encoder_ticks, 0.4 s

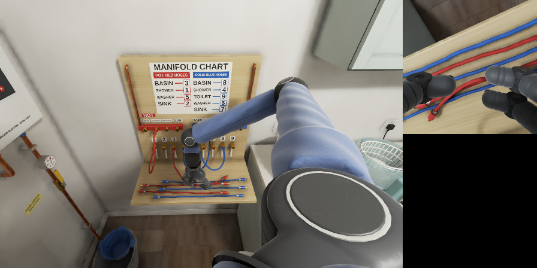R joints 78 70 -111 111 -65 -25 114, 566 -547 118, 5 -17 -98, 96 27 0, 30, tips 0 -27 158, 15 26 160, -15 25 160. Torso joints 938. Base. Head -48 37. Camera 114 -76 968, 53 -59 -60, -74 -67 0
2933,2847,789,3312,1308,1761,3341,30,0,-27,158,15,26,160,-15,25,160,938,0,0,2048,1500,2465

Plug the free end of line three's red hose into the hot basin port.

2873,2905,777,3288,1367,1748,3421,30,0,-27,158,15,26,160,-15,25,160,938,0,0,2048,1501,2465
